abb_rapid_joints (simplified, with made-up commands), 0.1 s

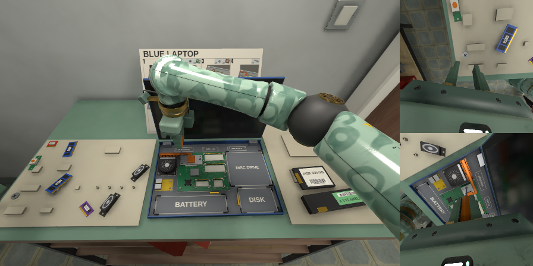R joints 86 -1 -80 74 117 -120 35, 483 55 112, -1 -1 -100, 98 -18 -1, 16. L joints 104 93 -107 104 116 -95 22, 364 531 82, 0 0 -100, -30 -95 0, 32. Torso joints 322. Base. Head -1 47. Camera 152 -1 508, 68 -1 -74, -1 -100 0
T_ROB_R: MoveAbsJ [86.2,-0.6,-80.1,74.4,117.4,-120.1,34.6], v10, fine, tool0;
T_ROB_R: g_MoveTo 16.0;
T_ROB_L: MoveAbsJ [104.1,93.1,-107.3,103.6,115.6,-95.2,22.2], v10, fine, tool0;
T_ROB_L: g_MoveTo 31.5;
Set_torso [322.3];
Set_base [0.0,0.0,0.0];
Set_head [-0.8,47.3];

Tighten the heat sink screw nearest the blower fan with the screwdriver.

T_ROB_R: MoveAbsJ [83.6,-0.9,-76.7,75.4,115.4,-124.0,9.8], v150, fine, tool0;
T_ROB_R: g_MoveTo 10.6;
Set_head [-0.9,47.3];
